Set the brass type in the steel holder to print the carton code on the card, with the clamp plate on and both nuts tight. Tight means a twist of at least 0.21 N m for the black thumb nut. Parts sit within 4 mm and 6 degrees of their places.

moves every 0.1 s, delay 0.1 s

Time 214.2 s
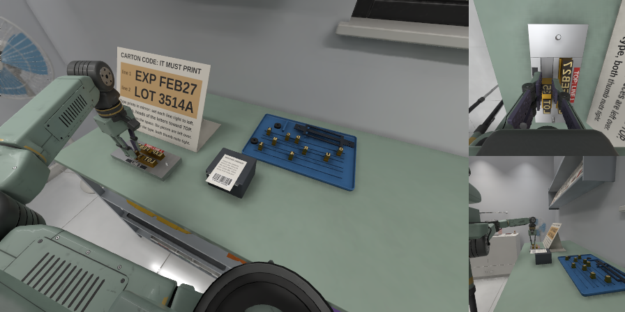C547 R415611362500600500545500590017e421559272 E521546

R500503499
R500505500
R500505500
R500504500
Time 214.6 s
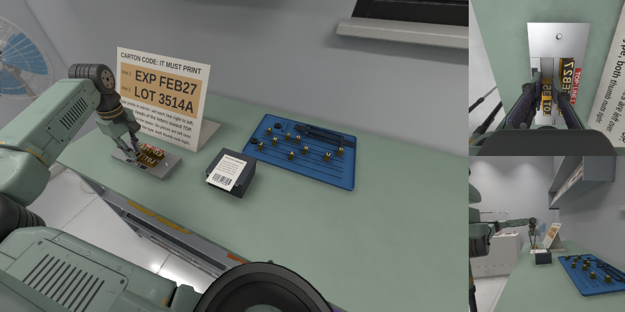C547 R415613361500600500545500590017e421560271 E521546

R501502500
R502501501
R502501501
hold
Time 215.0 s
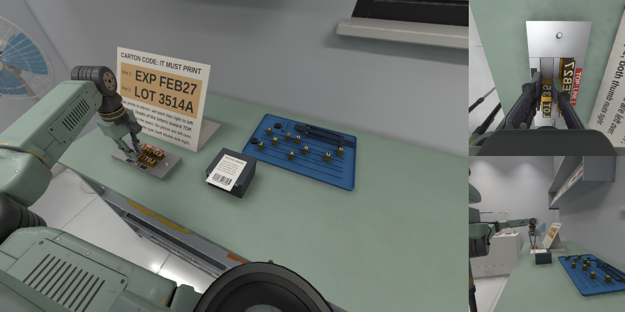C547 R416614362500600500545500590017e421561272 E521546

hold
R501500501500500500510
R501500501500500500506
hold
hold
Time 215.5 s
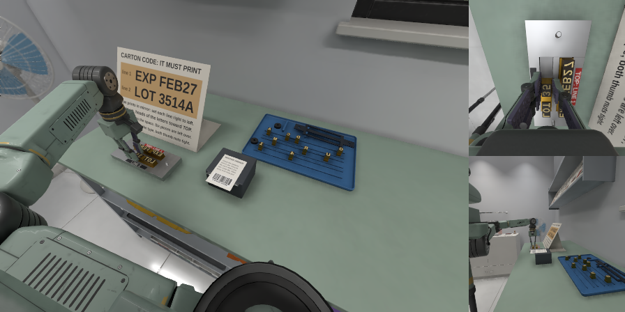C547 R416614362500600499545501589023e421561272 E521546

hold
R500498500
R500494500
R500482500
R501472500
